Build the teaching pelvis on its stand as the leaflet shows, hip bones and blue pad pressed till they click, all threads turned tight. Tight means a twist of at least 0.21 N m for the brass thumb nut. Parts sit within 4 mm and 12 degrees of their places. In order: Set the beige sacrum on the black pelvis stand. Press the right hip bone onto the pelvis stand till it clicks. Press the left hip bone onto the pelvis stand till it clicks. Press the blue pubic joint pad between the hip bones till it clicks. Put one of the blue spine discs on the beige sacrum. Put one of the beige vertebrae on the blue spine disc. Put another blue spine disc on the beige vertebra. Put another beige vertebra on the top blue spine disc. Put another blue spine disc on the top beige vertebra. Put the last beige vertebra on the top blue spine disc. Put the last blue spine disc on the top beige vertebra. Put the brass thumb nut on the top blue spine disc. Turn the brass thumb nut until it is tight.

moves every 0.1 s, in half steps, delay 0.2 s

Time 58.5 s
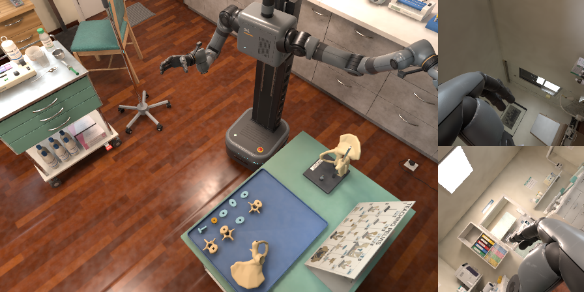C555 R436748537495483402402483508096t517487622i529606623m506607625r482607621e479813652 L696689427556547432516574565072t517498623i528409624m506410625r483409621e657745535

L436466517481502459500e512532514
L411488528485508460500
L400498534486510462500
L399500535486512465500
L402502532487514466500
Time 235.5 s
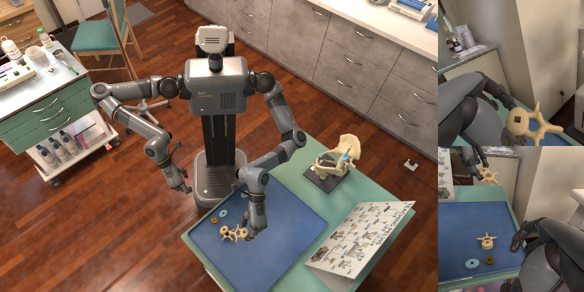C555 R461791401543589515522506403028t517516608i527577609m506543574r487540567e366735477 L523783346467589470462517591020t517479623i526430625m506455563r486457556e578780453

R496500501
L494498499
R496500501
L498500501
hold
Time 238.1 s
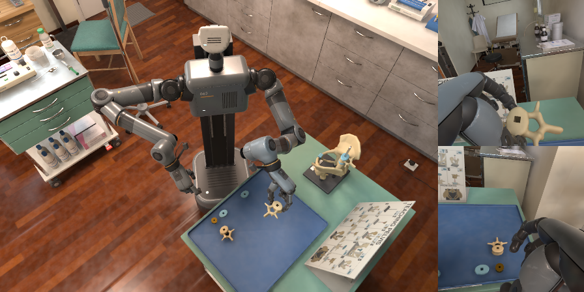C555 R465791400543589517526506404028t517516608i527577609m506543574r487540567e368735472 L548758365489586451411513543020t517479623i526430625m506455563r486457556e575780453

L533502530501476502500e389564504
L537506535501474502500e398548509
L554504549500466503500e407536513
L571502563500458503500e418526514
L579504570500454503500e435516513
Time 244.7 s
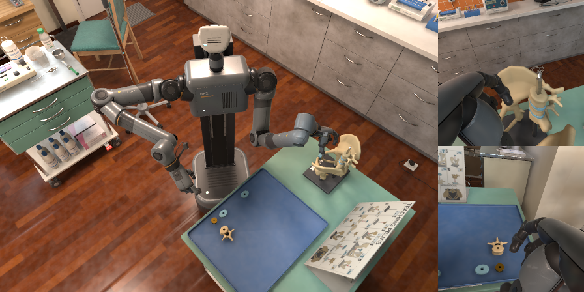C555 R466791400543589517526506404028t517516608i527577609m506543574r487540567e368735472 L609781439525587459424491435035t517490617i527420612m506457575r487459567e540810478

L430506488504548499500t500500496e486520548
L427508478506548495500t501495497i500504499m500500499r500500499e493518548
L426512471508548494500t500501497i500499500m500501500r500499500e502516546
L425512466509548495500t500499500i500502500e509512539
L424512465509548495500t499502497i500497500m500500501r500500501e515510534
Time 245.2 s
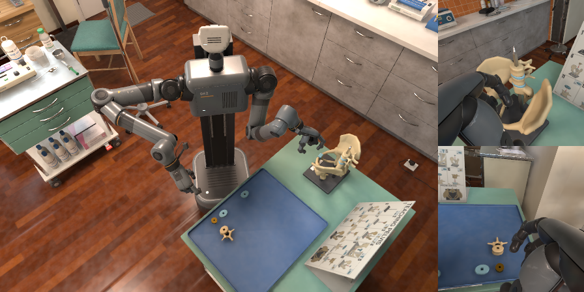C555 R465791400543589517526506404028t517516608i527577609m506543574r487540567e368735472 L589783435509589455403497475028t518485613i527424611m506456574r487460566e537816492

L424512465508548494500t500500497e520508527
L425512464508548494500e524508519
L425514464509548495500i500499500e520504515
L426514465509548495500e511502509
L430518470508548494500
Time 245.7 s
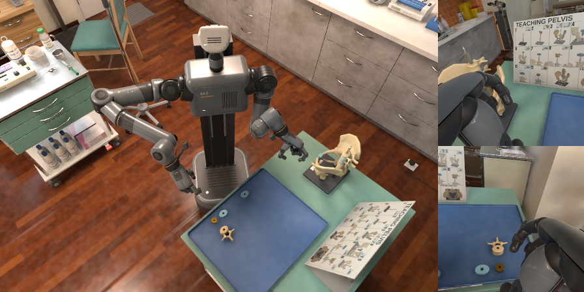C555 R465791400543589517526506404028t517516608i527577609m506543574r487540567e368735472 L567787425496593462402504520032t517487610i527421611m506456575r487460567e542818499

L434524474508548494500
L440528478506548495500
L445532481506548495500
L446534485508550494500
L446534485509548495500
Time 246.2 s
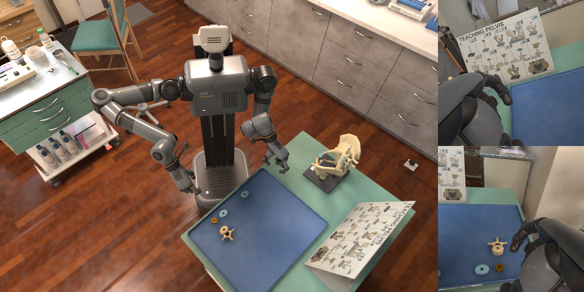C555 R465791400543589517526506404028t517516608i527577609m506543574r487540567e368735472 L549794419488596473421507561032t517487610i527421611m506456575r487460567e543818504

L447534484509548495500e521502509
L447534484508548494500e544500502
L447534484506548495500e566496495
L447536484506548495500e568492488
L454536486507548496500e549492490
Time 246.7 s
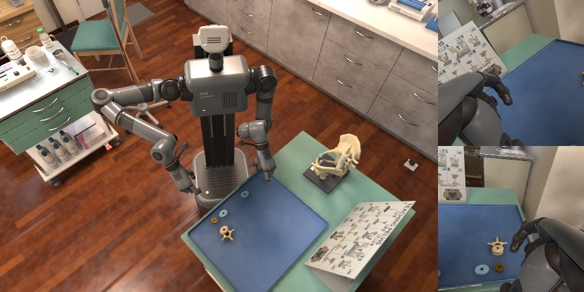C555 R465791400543589517526506404028t517516608i527577609m506543574r487540567e368735472 L534803415485598487457506590032t517487610i527421611m506456575r487460567e553818506

L465538490507548499500
L477540491504548502500
L486542493504548505500
L493542495505548506500
L496542495504548505500
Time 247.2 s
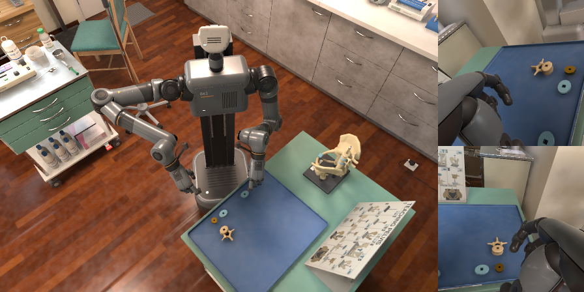C555 R465791400543589517526506404028t517516608i527577609m506543574r487540567e368735472 L525814413484599500502501600032t517487610i527421611m506456575r487460567e562817506

L495542494502548506500
L493542495502548506500
L493542495504548505500
L495542497504546505500
L496534495504540505500
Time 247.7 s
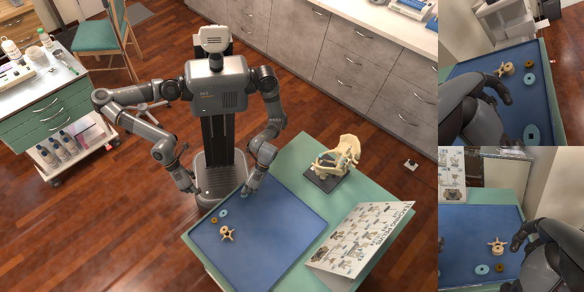C555 R465791400543589517526506404028t517516608i527577609m506543574r487540567e368735472 L522826412483598511546498589032t517487610i527421611m506456575r487460567e569815505

L497526497504530505500
L497514500503518503500
L498506501
L500500500500502500500
hold
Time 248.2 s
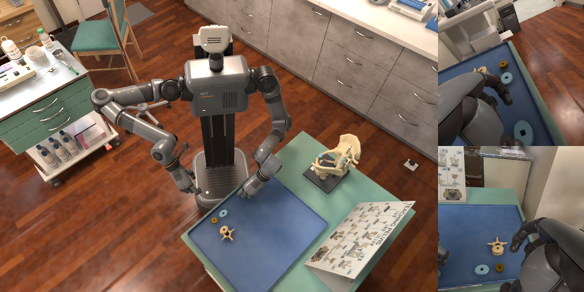C555 R465791400543589517526506404028t517516608i527577609m506543574r487540567e368735472 L521832412484597518566497575032t517487610i527421611m506456575r487460567e572813501

hold
L502520499498498501500
L502538499498496501500
L500544500
L500542500
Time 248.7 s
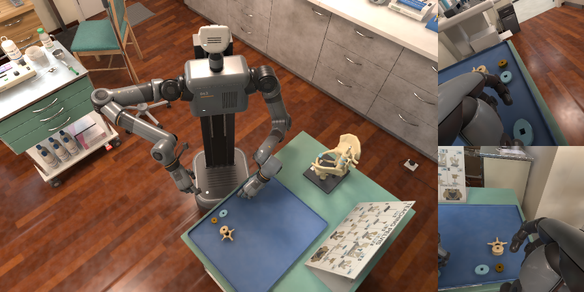C555 R465791400543589517526506404028t517516608i527577609m506543574r487540567e368735472 L521835411483597517566498576032t517487610i527421611m506456575r487460567e572813502

L500536500
L498530501498498501500
L498518501
L498506501
hold
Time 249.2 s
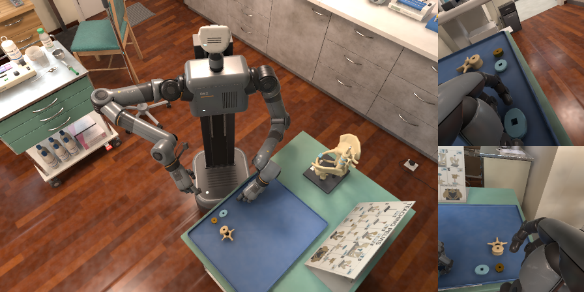C555 R466791400543589517526506404028t517516608i527577609m506543574r487540567e368735472 L521844411483597516565499576032t517487610i527421611m506456575r487460567e571814505

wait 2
L500500500
L500502500
hold
L501502502
L501502502
hold
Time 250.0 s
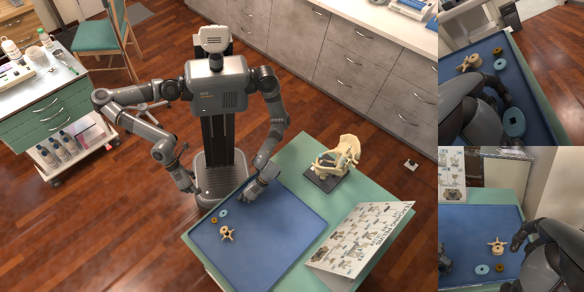C555 R465791400543589517526506404028t517516608i527577609m506543574r487540567e368735472 L521845411483597516565499576032t517487610i527421611m506456575r487460567e571814505

hold
Lt500496497i500505498
Lt500496498
Lt500496498
Lt500499500i500501500
L500500500t500497499i500503499m500500499r500500499
L500502500t501495499i500505499m500500497r500500497
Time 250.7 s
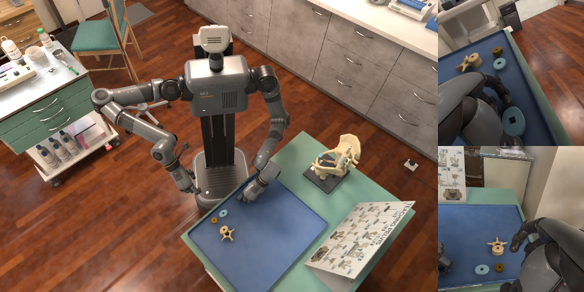C555 R465791400543589517526506404028t517516608i527577609m506543574r487540567e368735472 L521845411483597516565499576027t517483608i527424609m506456575r487460567e571814505

hold
Lt501495499i500505499m500500497r500500497
L500502500m500500497r500500497
Lm500500497r500500497
Lm500500497r500500497
hold
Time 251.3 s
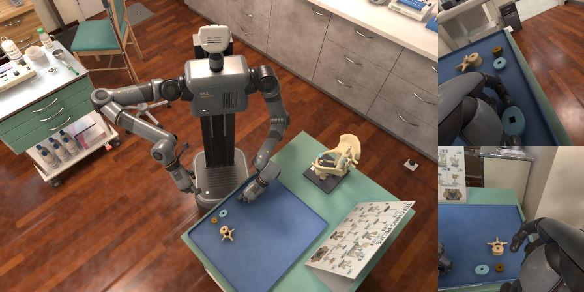C555 R465791400543589517526506404028t517516608i527577609m506543574r487540567e368735472 L521845411483597516565499576025t517482607i527425609m506456570r487460562e571814505

Lt500495500m500500497r500500497
hold
Lm500500497r500499498
hold
hold
L500476500m500499498r500499499
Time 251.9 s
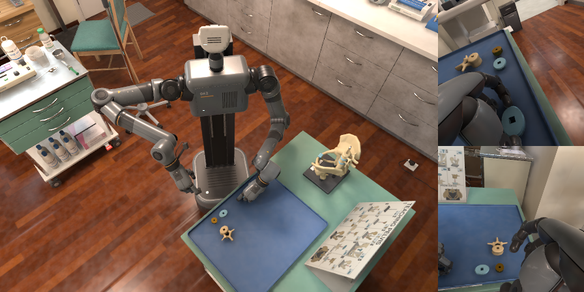C555 R465791400543589517526506404028t517516608i527577609m506543574r487540567e368735472 L521845411483597516565499576025t517482608i527425609m506456565r487459558e571814505

L502452499
L515436493497492497500
L532430489496482495500
L554428484492472494500
L570432478488462492500
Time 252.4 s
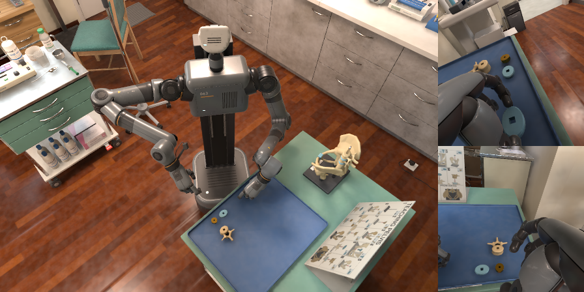C555 R465791400543589517526506404028t517516608i527577609m506543574r487540567e368735472 L525833410483598514560499580025t517482608i527425609m506455563r487458557e573813504

L578436474487458490500
L579438473487458490500e504498502
L579436473487458490500e501498494
L578436474487458490500
L578438474487456490500
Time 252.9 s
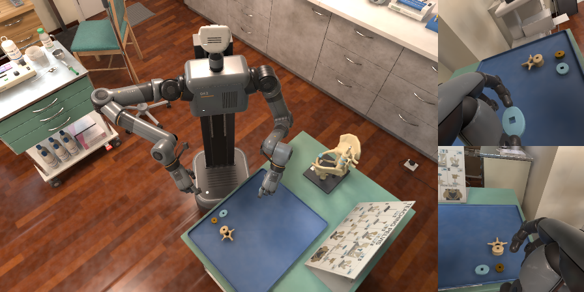C555 R466791400543589517526506404028t517516608i527577609m506543574r487540567e368735472 L546815403489599496526507596025t517482608i527425609m506455563r487458557e575812505

L579436476487456490500
L580438483488456495500
L579440491487456497500
L579442504489454499500
L581442513488452502500
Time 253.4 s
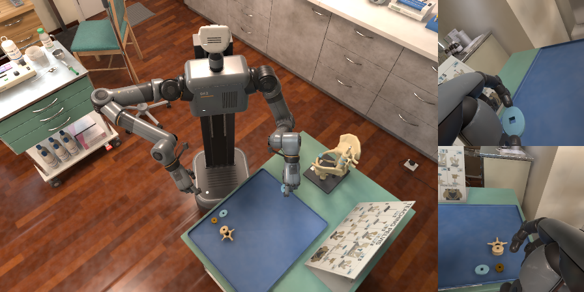C555 R466791400543589517526506404028t517516608i527577609m506543574r487540567e368735472 L567798398498598482485518597025t517482608i527425609m506455563r487458557e577811500

L581444519487452503500
L580446521487454503500
L579448520488454505500
L579446520488452505500
L578448521490452503500
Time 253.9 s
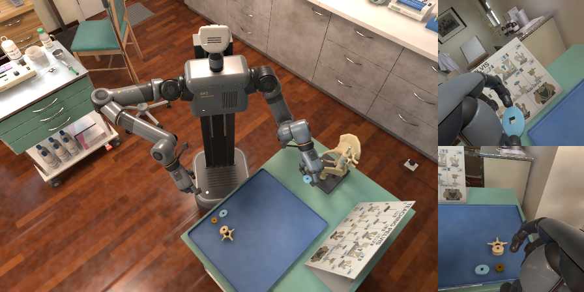C555 R466791400543589517526506404028t517516608i527577609m506543574r487540567e368735472 L590782403505596471444526579025t517482608i527425609m506455563r487458557e577810497

L576450522491452505500
L567460527491454508500
L562470534491454508500
L555478540492454509500
L547484544493454511500
